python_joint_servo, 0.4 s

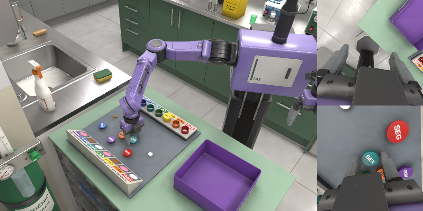R joints 140 91 31 88 -61 -97 -19, 422 -582 922, -1 0 -100, 72 -70 0, 49. L joints 155 2 37 82 12 -95 65, 487 44 1206, 0 0 -100, 0 -100 0, 94. Torso joints 781. Base. Camera 1191 -340 1845, -73 -12 -67, -17 98 1
right.servo_j([2.439, 1.594, 0.538, 1.537, -1.071, -1.693, -0.328])
right.gripper.move(0.049)
left.servo_j([2.705, 0.031, 0.642, 1.425, 0.213, -1.654, 1.139])
left.gripper.move(0.094)
torso.move(0.781)
base.move(0.000, 0.000, 0.000)

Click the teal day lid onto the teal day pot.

right.servo_j([2.428, 1.583, 0.525, 1.530, -1.073, -1.661, -0.343])
right.gripper.move(0.029)
